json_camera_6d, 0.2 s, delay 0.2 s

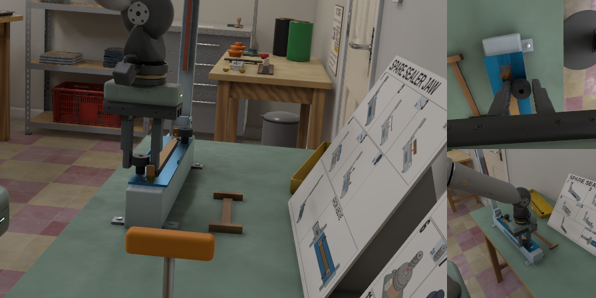R -126 18 1066, -7 97 23, -99 -10 12, 31. Base. Camera 360, 7 -97 -23
{"arm": {"position": [-0.126, 0.018, 1.066], "rotation": [-0.141, 0.223, -0.965, -0.988, -0.100, 0.122], "gripper": 0.031}, "base": [0.000, 0.000, 0.000]}

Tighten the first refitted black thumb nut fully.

{"arm": {"position": [-0.126, 0.008, 1.062], "rotation": [-0.115, 0.226, -0.967, -0.991, -0.094, 0.096], "gripper": 0.031}, "base": [0.000, 0.000, 0.000]}
